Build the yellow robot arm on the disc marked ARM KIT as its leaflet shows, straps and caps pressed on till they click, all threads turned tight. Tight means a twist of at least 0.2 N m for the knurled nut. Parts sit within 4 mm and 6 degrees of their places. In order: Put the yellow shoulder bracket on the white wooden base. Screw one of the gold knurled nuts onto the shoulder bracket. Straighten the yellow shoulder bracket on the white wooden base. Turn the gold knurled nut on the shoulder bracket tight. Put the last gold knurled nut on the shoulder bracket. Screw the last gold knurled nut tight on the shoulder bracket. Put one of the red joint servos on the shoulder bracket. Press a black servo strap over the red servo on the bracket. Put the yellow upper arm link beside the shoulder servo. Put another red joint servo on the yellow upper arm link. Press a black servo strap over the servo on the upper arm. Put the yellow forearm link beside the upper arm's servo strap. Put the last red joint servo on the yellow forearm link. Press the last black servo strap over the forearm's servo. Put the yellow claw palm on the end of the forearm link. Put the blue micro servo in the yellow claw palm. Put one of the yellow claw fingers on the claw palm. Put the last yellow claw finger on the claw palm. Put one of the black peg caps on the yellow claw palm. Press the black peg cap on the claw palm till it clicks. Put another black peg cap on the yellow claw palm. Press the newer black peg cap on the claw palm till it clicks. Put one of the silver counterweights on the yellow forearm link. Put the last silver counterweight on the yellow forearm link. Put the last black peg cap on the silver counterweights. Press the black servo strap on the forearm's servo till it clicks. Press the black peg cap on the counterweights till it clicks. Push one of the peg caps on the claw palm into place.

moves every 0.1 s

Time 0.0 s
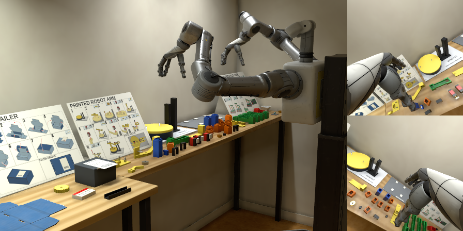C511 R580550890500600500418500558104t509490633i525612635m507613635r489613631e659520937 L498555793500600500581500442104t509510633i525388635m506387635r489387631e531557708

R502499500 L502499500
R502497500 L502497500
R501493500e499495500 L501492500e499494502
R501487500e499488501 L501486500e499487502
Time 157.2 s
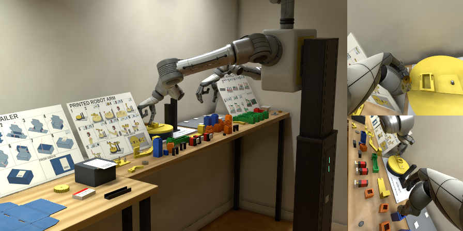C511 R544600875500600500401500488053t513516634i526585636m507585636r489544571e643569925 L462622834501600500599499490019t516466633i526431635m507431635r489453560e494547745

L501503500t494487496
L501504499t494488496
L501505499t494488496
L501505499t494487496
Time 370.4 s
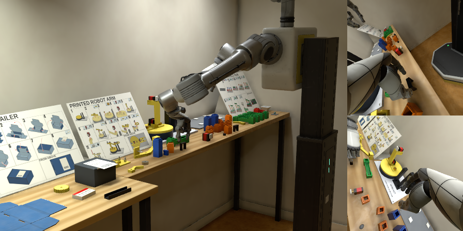C511 R544585875500600500400500501027t515529634i526573635m507573635r489544571e635524936 L509633792500600500442500418030t513481634i516417635m507453581r489457571e516559693

L500505500
R502499500 L499509500
L500510500
L501508500
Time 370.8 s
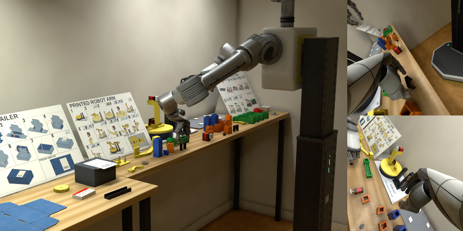C511 R544585875500600500400500501027t515529634i526573635m507573635r489544571e635524936 L508636792500600500442500418030t513481634i516417635m507453581r489457571e516561694

L501506500
L501504500t500499500i500501500
Lt501495500i500504500
L501500500i500504500
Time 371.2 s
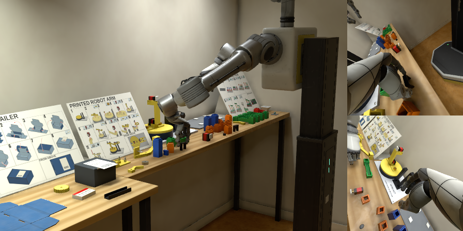C511 R544585875500600500400500501027t515529634i526573635m507573635r489544571e635524936 L508638792500600500442500418027t514479634i516419635m507453581r489457571e517562694

Li500504500
Lt501497500i500504500
Li500504500
Lt500497500i499504500
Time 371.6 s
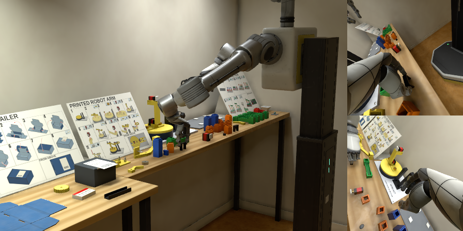C511 R544585875500600500400500501027t515529634i526573635m507573635r489544571e635524936 L508638792500600500442500418020t514475634i517424635m507453581r489457571e517562694

Li499504500
Lt501497500i500505500
Lt500494499i501507499m500500499r500500499
Lt501486497i502514496m500500496r500500497
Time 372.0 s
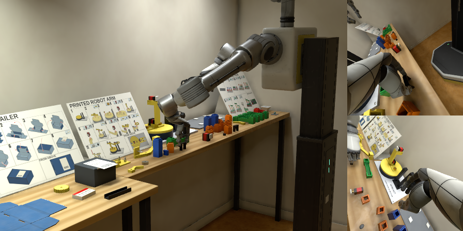C511 R544585875500600500400500501027t515529634i526573635m507573635r489544571e635524936 L508638792500600500442500418018t515474634i516426636m507453580r489457571e517562694

L501498500t501479495i503520494
L501491500t502480494m500500497r500500497
L500481502t502478494i503520494m500500497r500500497
L494471510t502479494m500500497r500500497
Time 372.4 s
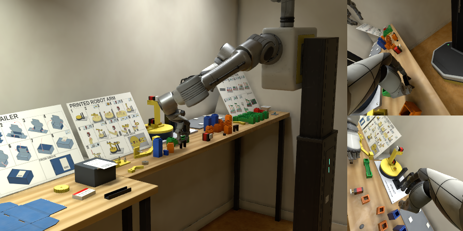C511 R544585875500600500400500501027t515529634i526573635m507573635r489544571e635524936 L508635793500600500442500418016t515472634i517427635m507453576r489456567e516560694

L487464518t502479494m500500497r500500497
L481457527t501479494m500500497r500499497
L477452532t501479494m500500497r500499497
L475450535t501479494m500500497r500499497
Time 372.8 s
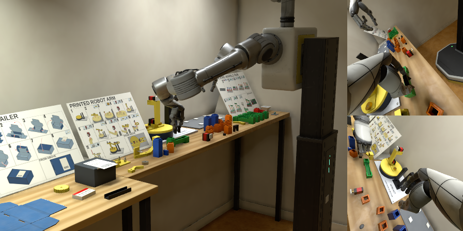C511 R544585875500600500400500501027t515529634i526573635m507573635r489544571e635524936 L500617803500600500442500418016t515472634i517427635m507453571r489456563e508555702

L475451535t501479494m500500497
L475450535t502479494m500499498r500499498
L475450535t502479494m500499498r500498499
L475450535t502479494e481479543
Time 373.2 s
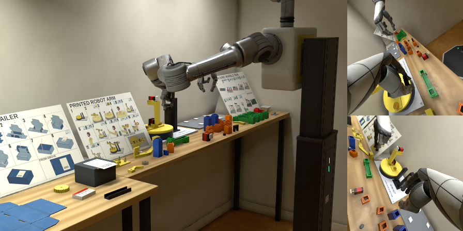C511 R544585875500600500400500501027t515529634i526573635m507573635r489544571e635524936 L488596818500600500442500418017t515472634i517427635m507452568r489454560e500548718

L475451535t502479494
L475454536t502479494
L475461536t502479494
L476474534t502479494
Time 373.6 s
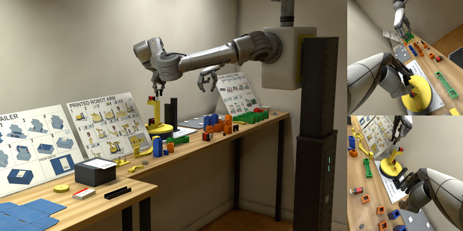C511 R544585875500600500400500501027t515529634i526573635m507573635r489544571e635524936 L477577834501600499442500418017t515472634i517427635m507452568r489453560e494539737

L477489531500501501500t502479494
L482501524t502479494
L488507517t502479494
L495509508t502479494
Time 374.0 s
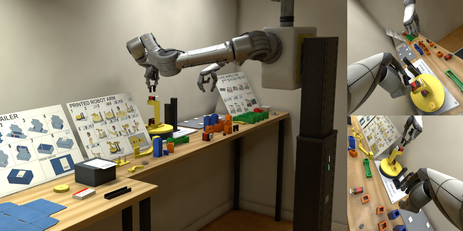C511 R544585876500600500400500501027t515529634i526573635m507573635r489544571e635524936 L469575846501600499441500419017t515472634i517427635m507452568r489453560e493537752

L499509502t502479494
L500507498t502479494
L501505498t502479494
L501503499t502479494
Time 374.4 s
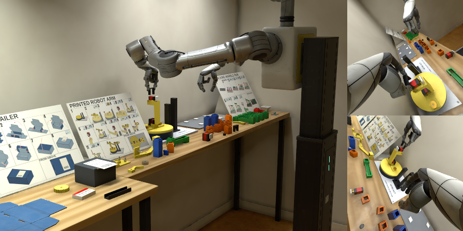C511 R544584875500600500400500501027t515529634i526573635m507573635r489544571e635524936 L468578846500600499441499419017t515472634i517427635m507452568r489453560e493539753

L501502500t502479494
Lt502479494
Lt502479494
L502499499t502479494
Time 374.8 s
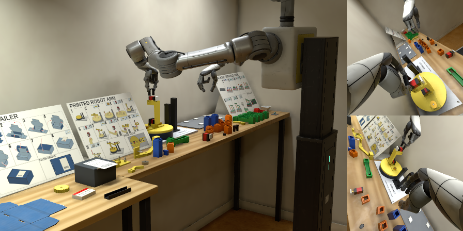C511 R544585876500600500400500501027t515529634i526573635m507573635r489544571e635524936 L468579846500600499441499419017t515472634i517427635m507452568r489453560e493539753

Lt502479494
Lt502479494
L500499500500498499500t502479494
L499500501499497499500t502479494
